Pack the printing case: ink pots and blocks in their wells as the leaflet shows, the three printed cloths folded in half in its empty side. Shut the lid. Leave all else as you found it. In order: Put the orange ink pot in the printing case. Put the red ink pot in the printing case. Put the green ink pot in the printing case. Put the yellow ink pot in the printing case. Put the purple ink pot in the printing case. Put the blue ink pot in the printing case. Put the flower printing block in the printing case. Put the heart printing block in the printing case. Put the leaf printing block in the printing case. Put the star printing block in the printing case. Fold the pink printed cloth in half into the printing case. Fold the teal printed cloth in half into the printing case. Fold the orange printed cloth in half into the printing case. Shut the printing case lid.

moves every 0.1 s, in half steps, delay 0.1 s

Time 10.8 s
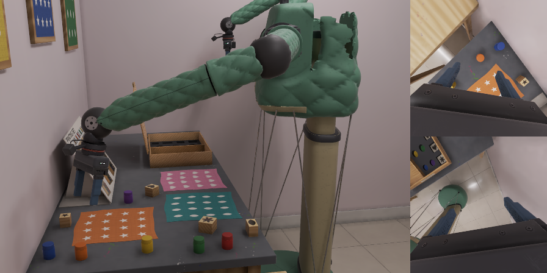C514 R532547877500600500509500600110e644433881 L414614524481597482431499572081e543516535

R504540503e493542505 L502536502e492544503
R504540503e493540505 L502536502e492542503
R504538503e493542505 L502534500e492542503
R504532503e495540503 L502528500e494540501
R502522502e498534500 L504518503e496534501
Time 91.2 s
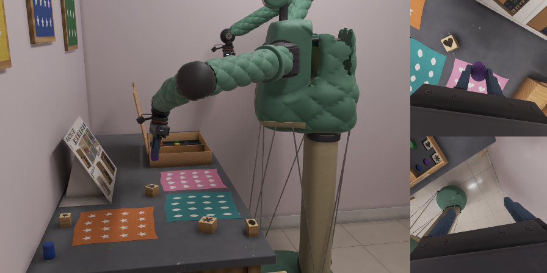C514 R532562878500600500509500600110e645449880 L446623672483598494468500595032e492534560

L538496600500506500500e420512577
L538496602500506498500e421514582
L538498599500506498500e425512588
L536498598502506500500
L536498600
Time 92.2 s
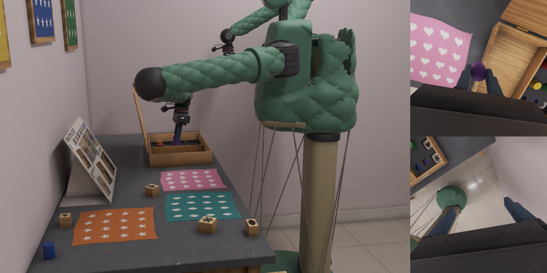C514 R532562878500600500509500600110e646449880 L465623729483598495477501597032e453542611

L532500602502506500500
L530500601
L532500602500504500500
L530500601500506500500
L526502601502506500500
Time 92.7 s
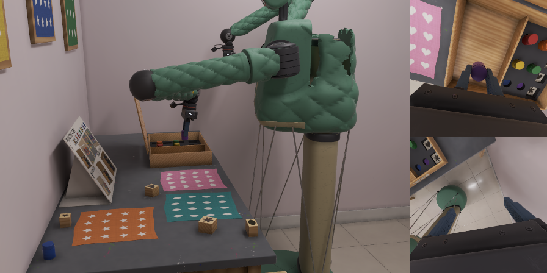C514 R532562878500600500509500600110e646449880 L474624758483599496481501598032e444547643

L524504600502504500500
L522506602
L517510604502502502500
L511514603
L506516600
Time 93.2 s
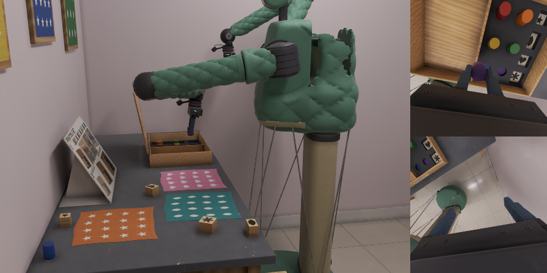C514 R532562878500600500509500600110e646449880 L479626787483598497484501599032e443552674

L503522589
L502528571
L502536545
L501540522
L501536508
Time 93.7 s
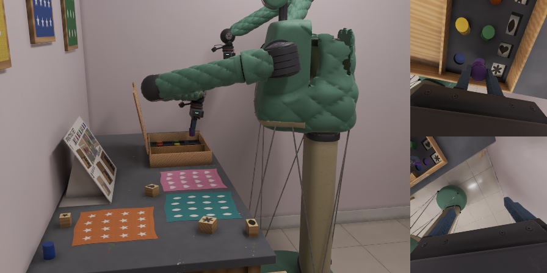C514 R532562878500600500509500600110e646449880 L480634810483598497484500599032e447557695

L502526500
L503514496500500500500
hold
hold
hold
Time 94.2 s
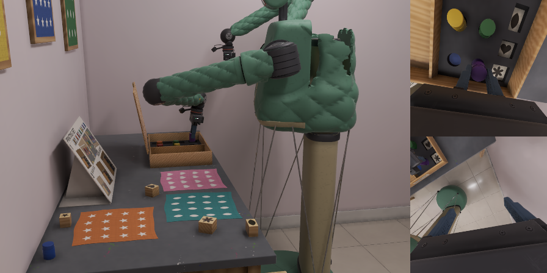C514 R533562878500600500509500600110e646449880 L480641811483598497484500599032e448561696

L500496498
hold
L501496496
L501496496
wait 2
L500500498
L500504498
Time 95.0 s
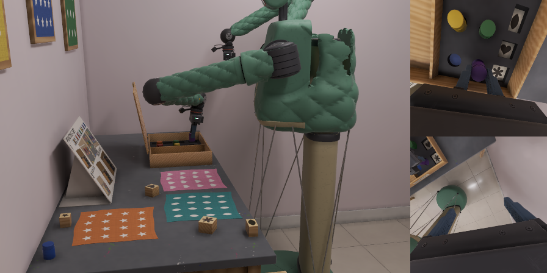C514 R532562878500600500509500600110e646449880 L480640811483598497484500599032e448560696

L503508496
L503508496
L502506498
L502506498
L502508498
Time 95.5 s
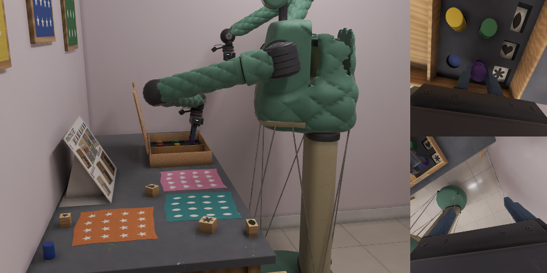C514 R532562878500600500509500600110e646449880 L480643811483598497484500599032e448562696

L500508498
L502508498
L502508498
L502508498
L503508496
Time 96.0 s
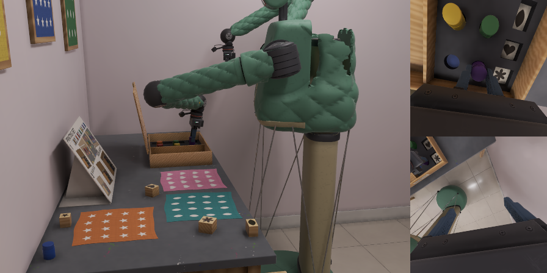C514 R532562878500600500509500600110e646449880 L480646811483598497484500599032e449563696

L503508496
L500508498
L500506498
L502504498
hold
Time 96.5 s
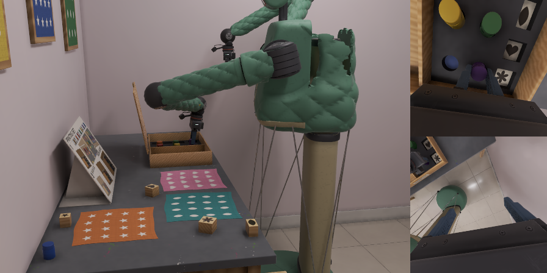C514 R532562878500600500509500600110e646449880 L480649810483598497484500599032e449565696

hold
L500498498
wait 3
L502496498
hold
hold
L502498498500500500512
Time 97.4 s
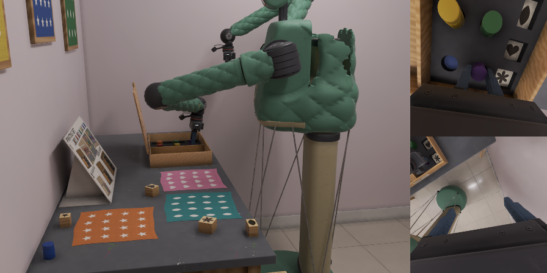C514 R532562878500600500509500600110e646449880 L480650811483598497484500599032e449565696

hold
hold
hold
L502494498
L502482498
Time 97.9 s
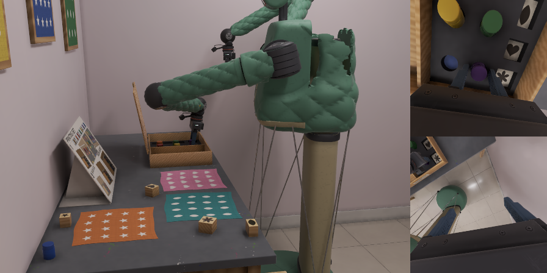C514 R532562878500600500509500600110e646449880 L480650811483598497484500599044e449565696

L502468498
L502452498
L504440499
L506436499
L508440499
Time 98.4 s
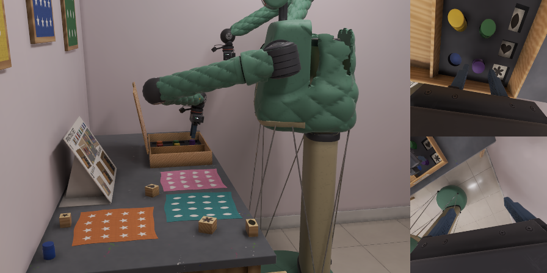C514 R532562878500600500509500600110e646449880 L480638811483598497484500599044e448560696

L508462499
L502484498
hold
hold
L500492484
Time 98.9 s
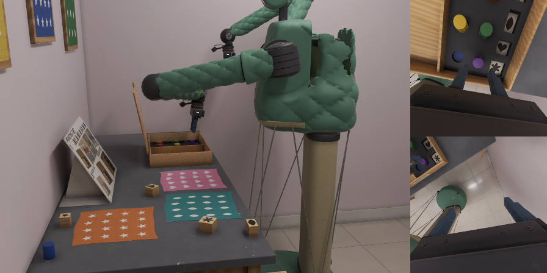C514 R532562878500600500509500600110e646449880 L481632811483598497484500599044e447555696

L499486467
L497480451
L495476435
L492472416e487490425
L489470406
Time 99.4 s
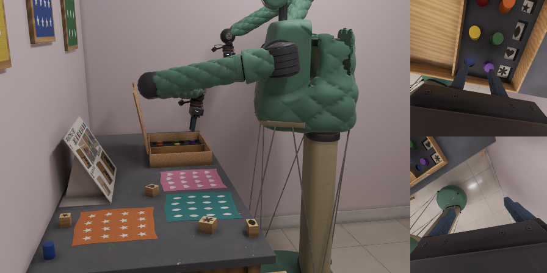C514 R532562878500600500509500600110e646449880 L480628799483598497484500599044e444552686

L486470399
L485472397
L483478394500498500500
L481482396498496502500
L478486398497496504500
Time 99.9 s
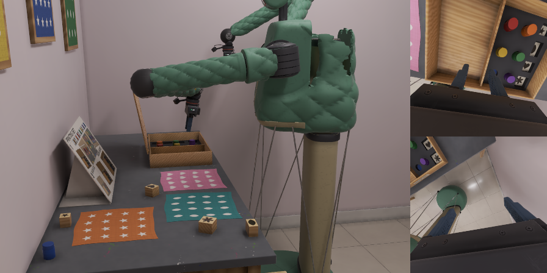C514 R533562878500600500509500600110e646449880 L475621771482598497483500599044e442547658

L476490398497496504500
L475494395498494502500
L472494397500494502500
L473494395500496502500
L474494397497496504500
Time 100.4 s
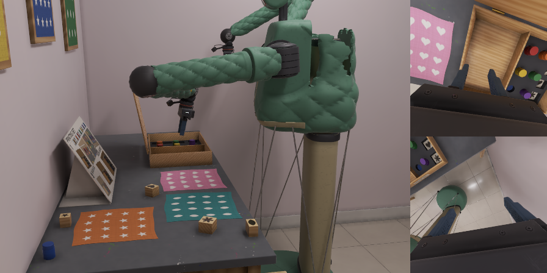C514 R532562878500600500509500600110e646449880 L468620743480598496479500598044e447542628

L475496395497496504500
L476496398500496502500
L473494395500494502500
L472494397499494504500e554476405
L473496395497496504500
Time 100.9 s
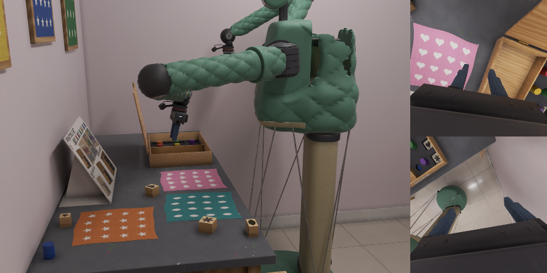C514 R533562878500600500509500600110e646449880 L460619714478597494475500597044e459538598

L475496395497496504500
L475494395499494504500
L473494395
L474496397500496502500e576484424
L474496397497494504500
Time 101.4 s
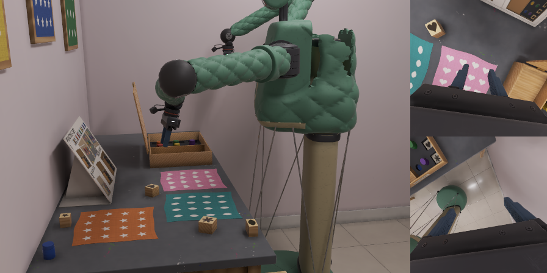C514 R533562878500600500509500600110e646449880 L453618686475597493471500596044e479533571

L472496397
L470498399500496502500
L470498399499494504500
L471498397e578494451
L470498399497496504500e571490458
